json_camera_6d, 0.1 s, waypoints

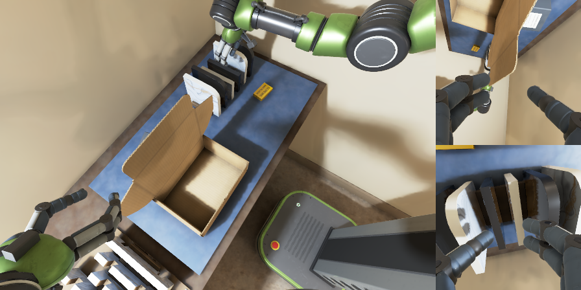R 35 -311 787, -15 37 92, -63 68 -38, 34, tips 0 -26 146, 12 25 147, -12 25 147. L -206 95 377, 21 -44 88, -97 -21 12, 43, tips 0 31 145, 12 -30 147, -12 -30 147. Base. Camera 795, -4 -41 -91
{"right": {"position": [0.035, -0.311, 0.787], "rotation": [0.762, 0.634, -0.131, -0.630, 0.679, -0.378], "gripper": 0.034, "thumb": [0.000, -0.026, 0.146], "index": [0.012, 0.025, 0.147], "middle": [-0.012, 0.025, 0.147]}, "left": {"position": [-0.206, 0.095, 0.377], "rotation": [-0.129, 0.875, 0.467, -0.970, -0.209, 0.124], "gripper": 0.043, "thumb": [0.000, 0.031, 0.145], "index": [0.012, -0.030, 0.147], "middle": [-0.012, -0.030, 0.147]}, "base": [0.000, 0.000, 0.000]}

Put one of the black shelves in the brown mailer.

{"right": {"position": [0.031, -0.309, 0.788], "rotation": [0.762, 0.634, -0.132, -0.630, 0.680, -0.375], "gripper": 0.035, "thumb": [0.000, -0.027, 0.145], "index": [0.012, 0.025, 0.147], "middle": [-0.012, 0.025, 0.147]}, "left": {"position": [-0.210, 0.097, 0.379], "rotation": [-0.128, 0.874, 0.468, -0.970, -0.209, 0.125], "gripper": 0.043, "thumb": [0.000, 0.031, 0.145], "index": [0.012, -0.030, 0.147], "middle": [-0.012, -0.030, 0.147]}, "base": [0.024, 0.015, 0.083]}
